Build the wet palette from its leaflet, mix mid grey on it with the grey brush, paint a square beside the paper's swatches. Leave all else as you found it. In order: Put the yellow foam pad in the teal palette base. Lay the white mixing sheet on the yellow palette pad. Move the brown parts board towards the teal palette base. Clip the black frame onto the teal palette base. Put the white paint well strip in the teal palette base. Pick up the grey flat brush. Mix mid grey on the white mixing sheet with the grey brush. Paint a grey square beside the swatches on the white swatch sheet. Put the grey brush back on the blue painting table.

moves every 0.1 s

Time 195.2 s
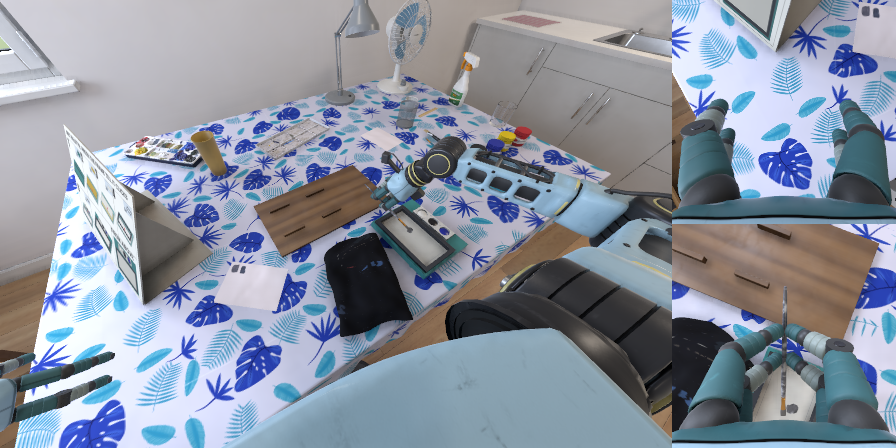C552 R532617364456585529555500584000t519493630i519509630m481508630r481491631e612565295 L389612257498587550600500503112t519566631i519434631m481434631r481566631e407499195 E474552

hold
hold
hold
R505496504
R510494511
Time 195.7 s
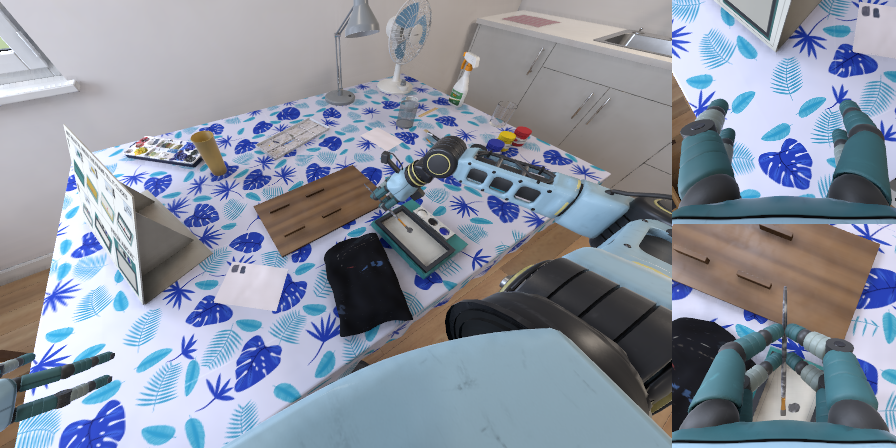C552 R532617364456585529555500584000t519493630i519509630m481508630r481491631e612566295 L389612257498587550600500503112t519566631i519434631m481434631r481566631e407499195 E474552

R518495522e499488506
R526497531e498491507
R530498536e495502508
R531499536
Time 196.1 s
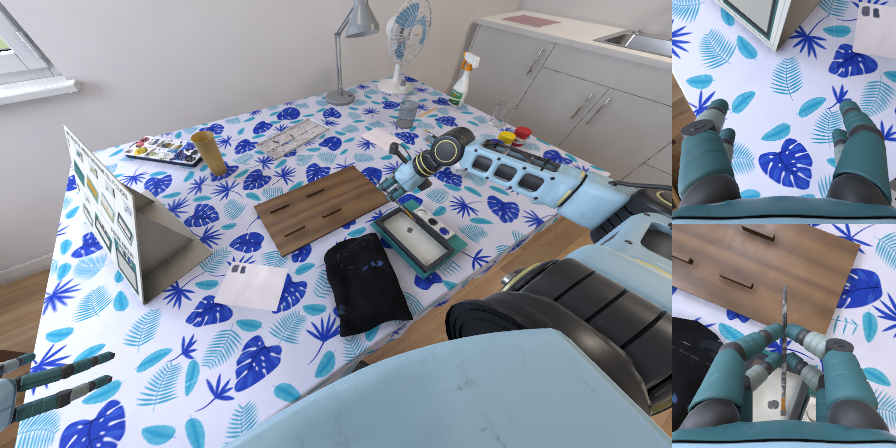C552 R538616371456585529555500584000t519493630i519509630m481508630r481491631e611564297 L389612257498587550600500503112t519566631i519434631m481434631r481566631e407499195 E474552

R524503529
R518507521
R510509512
R505509505
